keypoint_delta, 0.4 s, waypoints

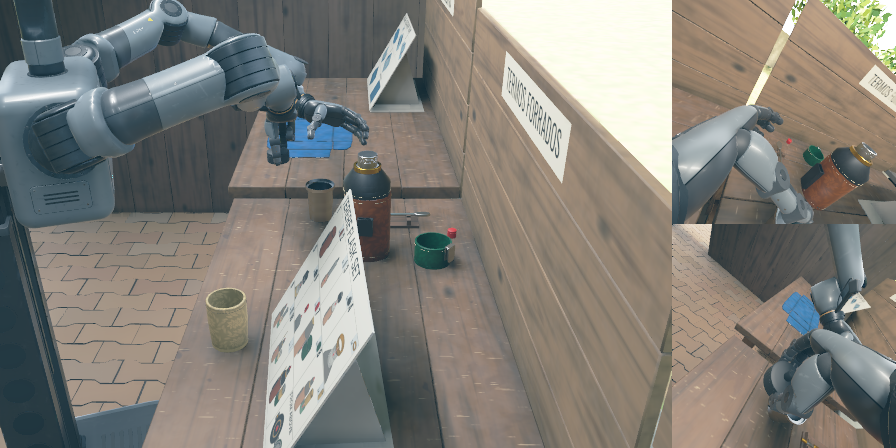R -141 570 1469, 1 100 1, -1 -1 100, 43, tips 16 16 123, 26 76 124, 6 76 124, -13 42 56. L 2 558 1566, 19 37 -91, -98 0 -20, 96, tips 17 21 117, 30 -114 118, 6 -115 120, -19 -114 117. Base. Camera 750, 0 46 89, 100 1 0

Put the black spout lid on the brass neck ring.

R542402470507500515489501483t503533491i499482496m500483495r500500500 L513509465505500501496500499t500503499i500497498m500497497r500497498 B500500500
